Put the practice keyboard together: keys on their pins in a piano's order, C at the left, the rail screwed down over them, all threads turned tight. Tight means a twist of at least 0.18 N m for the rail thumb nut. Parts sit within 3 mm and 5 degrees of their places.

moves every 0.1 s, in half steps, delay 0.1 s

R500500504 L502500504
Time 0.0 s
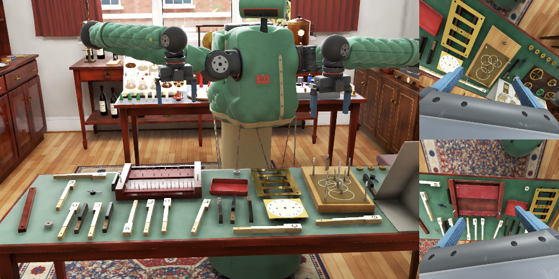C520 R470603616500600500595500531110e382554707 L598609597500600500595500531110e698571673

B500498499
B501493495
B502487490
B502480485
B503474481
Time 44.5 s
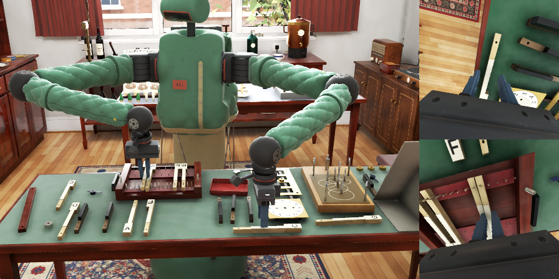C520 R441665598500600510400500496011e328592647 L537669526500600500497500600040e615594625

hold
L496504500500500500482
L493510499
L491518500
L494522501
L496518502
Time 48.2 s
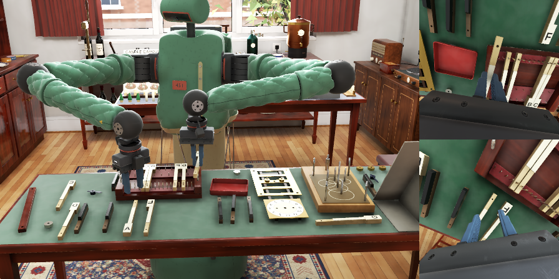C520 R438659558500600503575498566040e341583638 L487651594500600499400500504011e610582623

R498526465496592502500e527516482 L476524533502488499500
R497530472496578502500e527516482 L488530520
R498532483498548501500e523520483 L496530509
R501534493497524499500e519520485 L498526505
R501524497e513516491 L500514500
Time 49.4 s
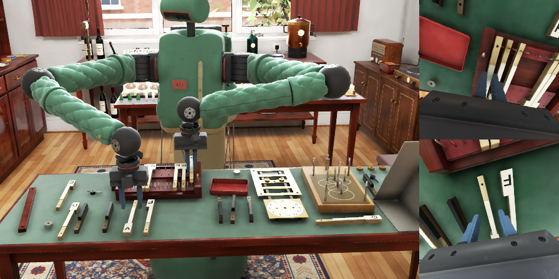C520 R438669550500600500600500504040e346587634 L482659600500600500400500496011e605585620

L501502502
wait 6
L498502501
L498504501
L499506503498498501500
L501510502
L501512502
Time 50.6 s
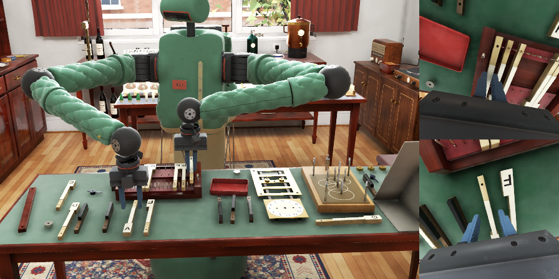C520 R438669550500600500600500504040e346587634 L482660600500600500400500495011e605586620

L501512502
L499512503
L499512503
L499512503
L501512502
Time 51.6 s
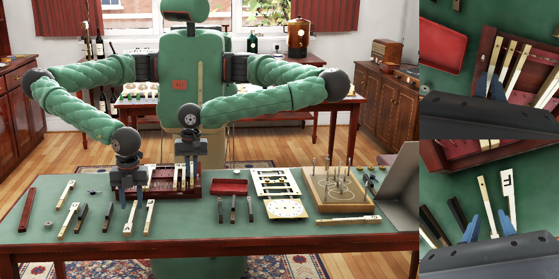C520 R438669550500600500600500504040e346587634 L482665600500600500400500495011e605588620

R499522503
R501524502
R499520503
R499512503
R499506503
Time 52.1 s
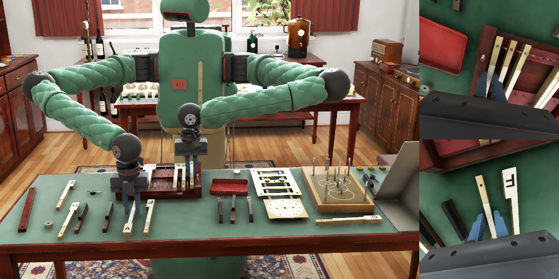C520 R438674550500600500600500504022e346590634 L482665600500600500400500495011e605588620

hold
R499502503500500500478 L501502502500500500510
L501502502500500500506
hold
hold
L498500501
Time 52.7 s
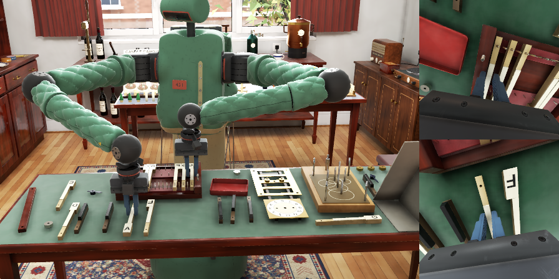C520 R437675550500600500600500504011e346591634 L482665600500600500400500495017e605588620

hold
hold
hold
R501482502 L499486503
R501464502 L501472502500500500523
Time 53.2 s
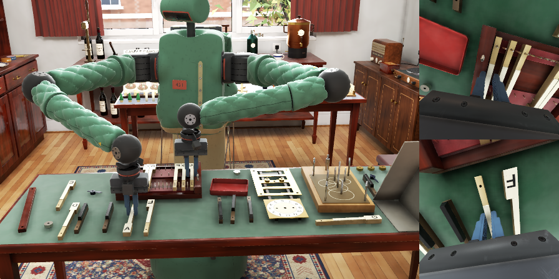C520 R438674550500600500600500504011e346591634 L482664600500600500400500495017e605588620

R499450503e511478494 L508468498
R499446503 L521472493500504500500
R501450506500496500500 L540476481500512500500
R504464512500488500500 L557482470500520500500e538490525
R507470521500464500500 L580488458500530500500
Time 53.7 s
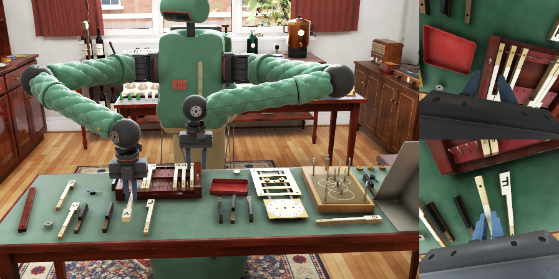C520 R438662551500600500600500506011e345585635 L488657596500600500400500501040e609585622

R509474529500440500500 L599494448499540498500
R510480540500418500500e498498501 L613500443499542498500
R513482550500402500500e492492506 L621502439500544500500
R513486554500398500500e495500503 L621502439500544500500
R512494557501398502500e493506504 L621502437499544498500
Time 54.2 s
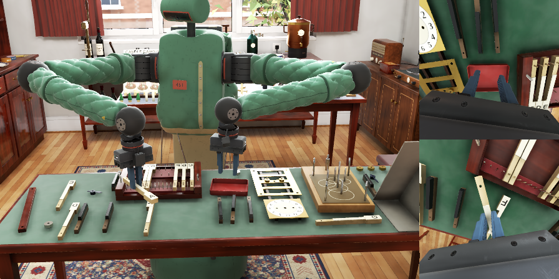C520 R441655560500600500574500568011e342581637 L517656581499600500407499537040e628586636

R512496557500396500500e493508504 L621502434499544498500
R512500557500398500500e495512503 L619504438499544498500
R512500557500398500500e495510503 L619502438499544498500
R513502559500396500500e496508502 L622500436499544498500
R514500558500398500500e496506502 L619500438500544500500
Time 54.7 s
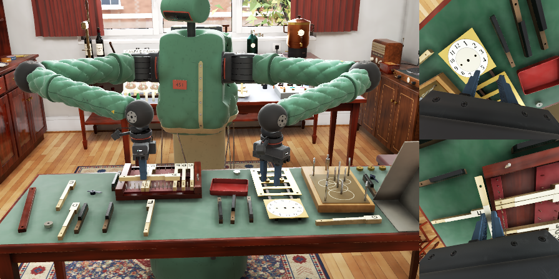C520 R445654575500600500486500599011e338582640 L550656563500600500430500571040e641588649

R514502558502396499500e498506501 L619502438500544500500
R512504557502394499500e498508501 L620502435499544498500
R512504557500396500500e500508500 L616502437497544499500
R513506554500398500500e497512499 L607508442497544499500
R513508550500404500500e501512497 L596516450499544498500
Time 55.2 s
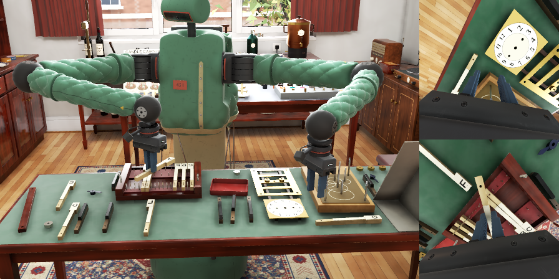C520 R449655590500600500411500545011e335583642 L582657545499600500463500593040e646589655

R508510541500426500500e503510496 L574528461499540498500
R504512529500452500500e503510496 L551540473499532498500
R504512521502474499500e506508495 L534542482499522498500
R502516512 L516540492499510498500
R501512506500500500500 L504528498
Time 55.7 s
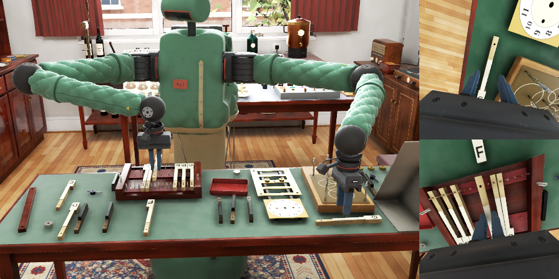C520 R451658598500600500400500496011e334585643 L598666537500600501491499600040e645592654

R499510503 L498512501
hold
hold
hold
L498500501500502500500
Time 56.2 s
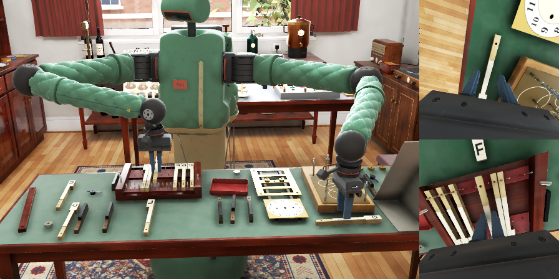C520 R451660598500600500400500497011e334586642 L599669536500600500492500600040e645594654

hold
hold
hold
L497498504
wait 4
R497504504
R497508504
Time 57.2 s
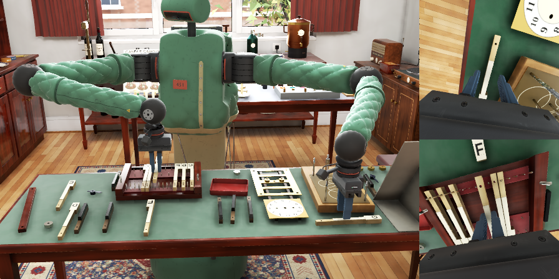C520 R451660598500600500400500497011e334586642 L598669536500600500493500600040e645594654

R496512502
R498512501
R499512503
R499512503
R498512501
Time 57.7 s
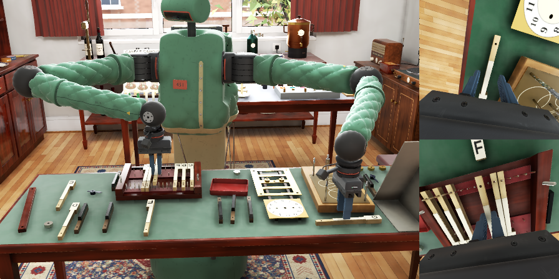C520 R451662598500600500400500497011e334587642 L598669536500600500493500600040e645594653

R498512501
R498512501
R499512503
R499514503
R499514503
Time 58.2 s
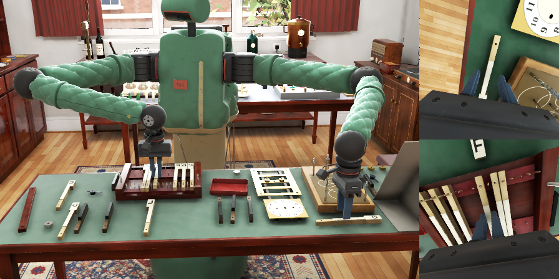C520 R451665598500600500400500497011e335589642 L598669536500600500493500600040e645594654

R496510502
R498506501
R499502503
hold
hold
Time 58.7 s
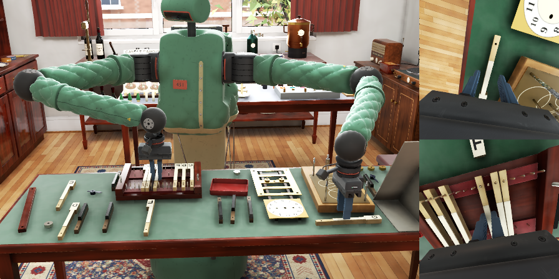C520 R451668598500600500400500497011e335590642 L598669536500600500493500600040e645594654

L498506501500500500482
L497514499
L497520499
L497524499
L498520501
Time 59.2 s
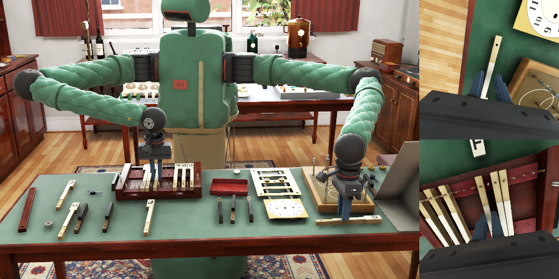C520 R451667598500600500400500497011e335590642 L598671536500600500493500600022e644595653

L497512504
hold
L499500503
R498502501500498500510 L498500501500500500478
R498502501500498500506 L498500501
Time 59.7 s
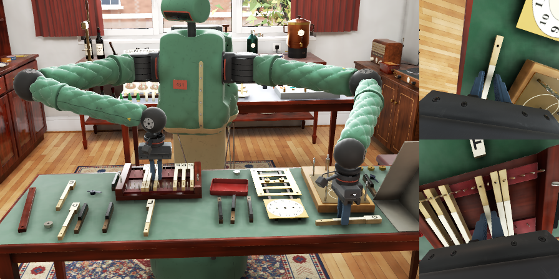C520 R451667598500600500400500496011e335590642 L598675536500600500493500600022e644596653

hold
L499498503
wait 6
L497498504
hold
hold
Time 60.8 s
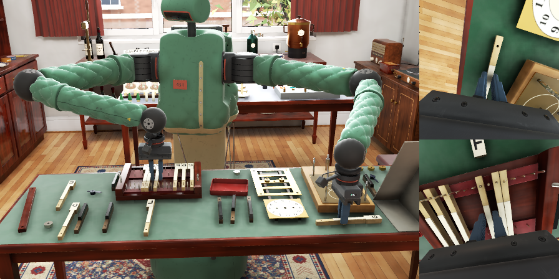C520 R451668598500600500400500496017e335590642 L598674536500600500493500600011e644596652

L498498501
hold
R499498503 L498496501
R499484503 L499482503
R496470502e502482499 L499462503
R492462502e501476502 L499430503
R486460498500500500523 L497408504e494468492
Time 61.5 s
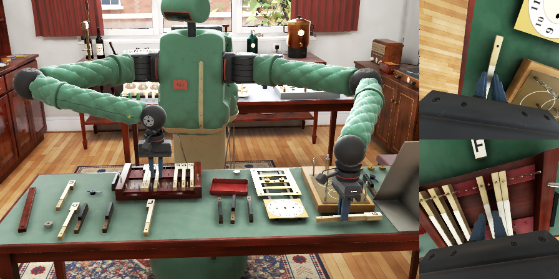C520 R451664598500600500400500496017e334588642 L598670536500600500493500600011e644595653

R468464494e481490515 L492402506
R446474488e470496525 L482416509
R419490484e455504539 L465438516500494500500e489480488
R401488475e445498549 L446448522500486500500
R383496471499498498500e438506559 L424468535500476500500
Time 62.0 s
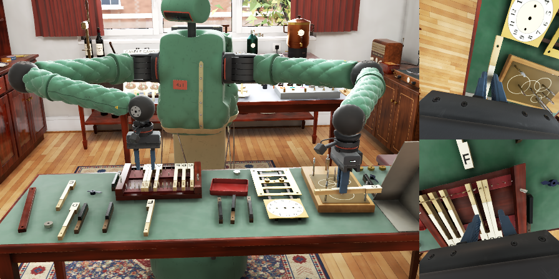C520 R440656596500600500400500496040e326584649 L594648538500600500491500600011e645587655

R371498468e439508564 L403486544500468500500
R366500468e446512560 L389500551500464500500
R365500467e453510556 L378506555500462500500
R371506468500498500500e458510554 L374512557500462500500
R373508469e466508547 L372514558501462502500
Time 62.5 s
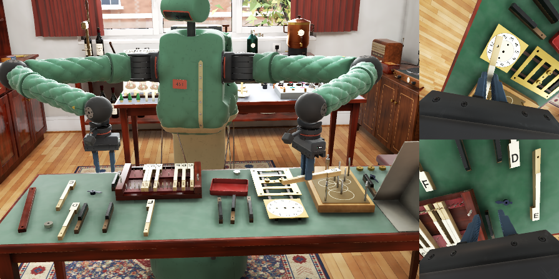C520 R406655587501600500400501495040e309586668 L568644549501600499462501593011e643583652

R388510471498498501500e476508535 L371512556501460502500
R407516477e483510524 L374512557501460502500
R427532482 L370512559500460500500
R447546489 L372512558500460500500
R472552494 L370512559501460502500
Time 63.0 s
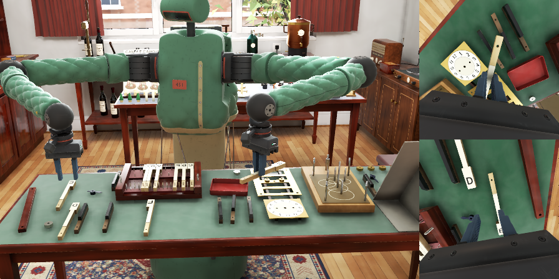C520 R378659580501600500400501493040e301588680 L534648565500600499432501573011e634583642

R487544498 L374512557501462502500
R498528501 L377512558500462500500e425494438
R501514502 L377512558500460500500e417492437
L375510559501460502500e411494438
L374512557501460502500
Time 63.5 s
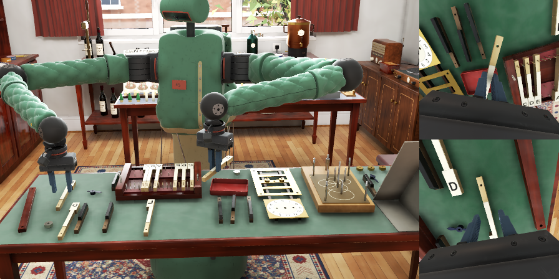C520 R374669579501600500400501493040e300592681 L500651580501600500410501544011e616581627

R504500503 L378512555500460500500
L387512552498462501500
L402514547498462501500
L420514537501466502500e423502466
L439516530501476502500
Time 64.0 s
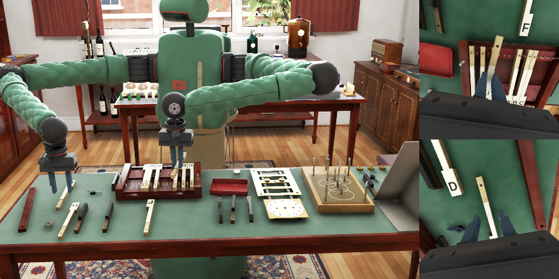C520 R374669579501600499400501493040e300593681 L468654594501600499400501509011e592581614

L457520522500486500500
L478524514500494500500
L492522506
L501514502
hold
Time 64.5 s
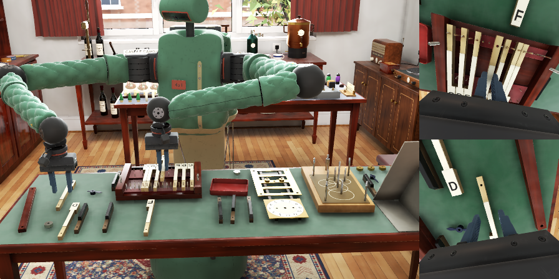C520 R374669579501600499400501493040e301592681 L458659599501600500400501497011e582583610

R501500502500498500500
R501500502 L501500502
hold
hold
hold
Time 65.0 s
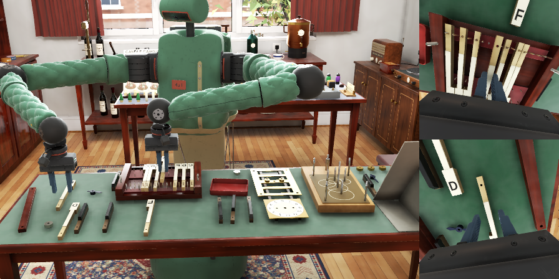C520 R374669579501600500400501492040e300593681 L458660599500600500400500497011e581583609

R504500503 L505502502
R505498502
L505502502
R503500501
hold
L501500502
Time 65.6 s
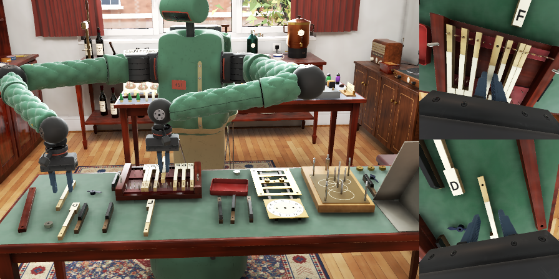C520 R374669579501600500400501492040e301593680 L458660599500600500400500497011e582584610

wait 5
L501504502498498501500
L501508502
L501510502
L501510502
L501512502
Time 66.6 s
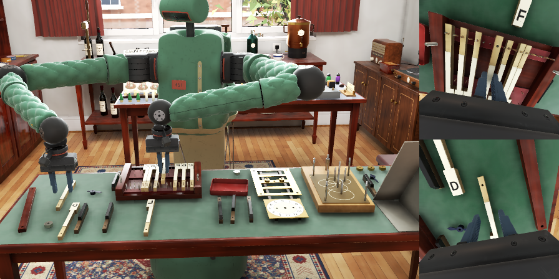C520 R374669579501600500400501492040e301593680 L458661599500600499400500496011e582584610

L501514502
R503500501 L503516501
L503514501
L503510501
L503510501
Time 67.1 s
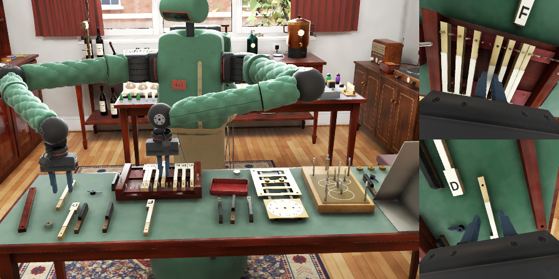C520 R374669579501600500400501492040e301593680 L458664599500600500400500496011e582586609

L503512501
L503514501
L501512502
hold
hold
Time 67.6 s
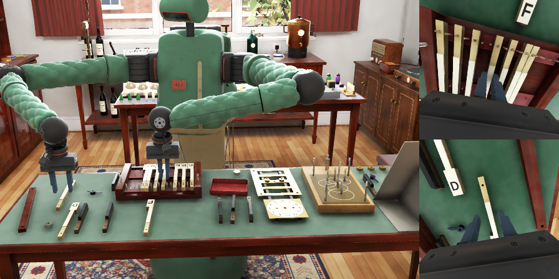C520 R374669579501600500400501492040e301593680 L458667599500600500400500496011e581588609

R502512504501500502482
R500522504
R499524503e509504486
R501518502
hold
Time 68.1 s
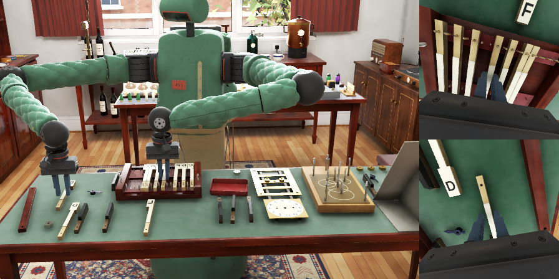C520 R374673579500600500400500492022e301593680 L458667599500600500400500496011e581588609

L503500501
R501500502
R501502502500498500478 L503502501500500500510
L503502501500500500506
hold
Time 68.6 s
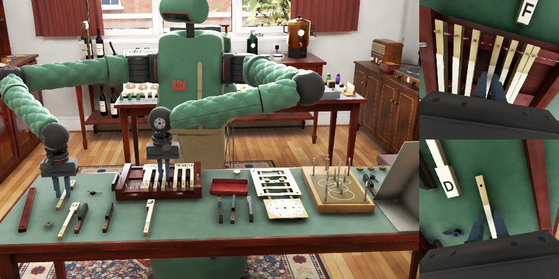C520 R374674579500600500400500492022e301593680 L458668599500600500400500496018e581588609

L501500502
hold
hold
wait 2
R501482502 L504486503
R501462502 L503470501e500482500
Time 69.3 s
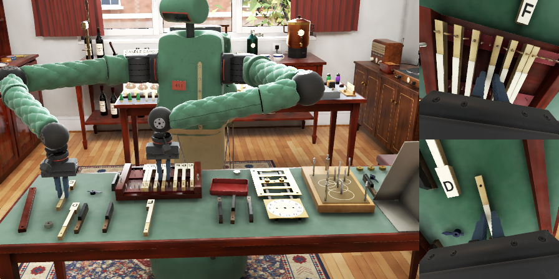C520 R374674579500600500400500492011e301593680 L458667599500600500400500496017e581588609

R504444503 L501464497e497480499
R509436504 L500468491500500500523e497484499
R520442508500502500500 L500476473
R534452514 L496480450
R558460520 L494484424
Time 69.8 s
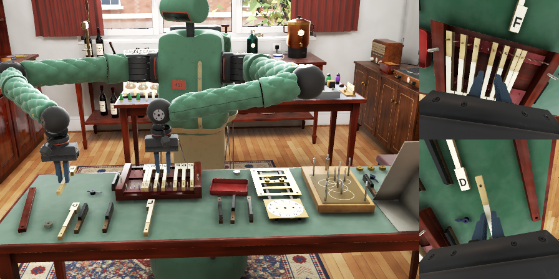C520 R377659580500600500400500492011e301589681 L458659594500600500400500496035e582583610

R581468530500502500500 L493490404
R601476538e529486456 L490496386e460508487
R618482544500504500500e537486447 L488500373498502501500e449508484
R623488546e546490437 L490502372
R618492544500502500500e545492440 L489508379
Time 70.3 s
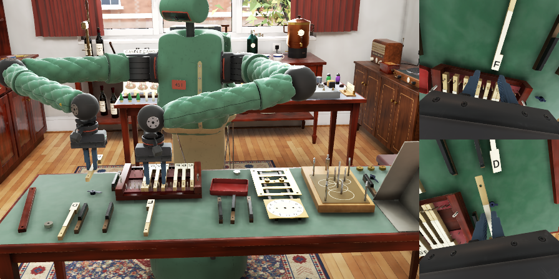C520 R402652589500600499400500495011e306584673 L454657565500600500400500497040e574584607

R602496539500502500500e546498442 L491518396
R585504532502502499500e543502448 L494530420498502501500
R568510526e535502459 L494538442
R546518519 L499546467
R528526510 L499540485
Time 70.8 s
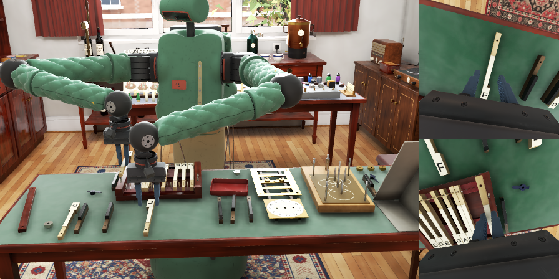C520 R425653597500600500400500496011e316583660 L452664542500600500400500498040e562589604

R513532504 L502526495
R504526503 L501514502
R501516502
R501508502
hold
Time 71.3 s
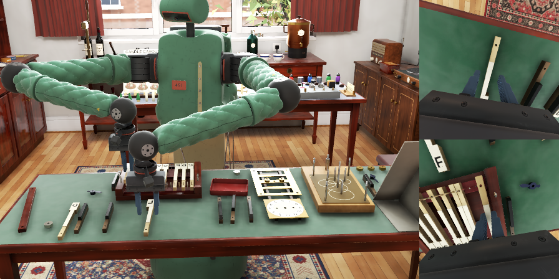C520 R427659597500600500400500496011e318586658 L452669541500600500400500498040e560592604

hold
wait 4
R501502502
R499504503
R499506503
R501510502
